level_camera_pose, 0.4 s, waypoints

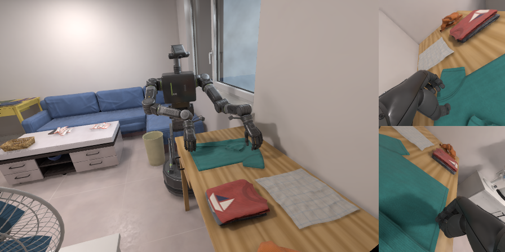R -16 566 957, 0 100 0, 14 0 -99, 0, tips 12 46 121, 23 50 126, 2 51 126, -12 51 122, -28 53 109. L 327 535 900, 0 100 0, -31 0 95, 40, tips 15 -20 124, 21 -74 125, 4 -74 125, -12 -74 122, -28 -77 109. Base. Camera 1362, -3 39 92, 100 7 0
R496641489500600500514500401000t500500500i500500500m500500500r500500500l500500500 L582634475500600500469500595040t500500500i500500500m500500500r500500500l500500500 B500500500

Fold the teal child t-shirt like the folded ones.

R495639494500600500514500401024t500476502i502521503m500519500r500517501l498518501 Ll499500501
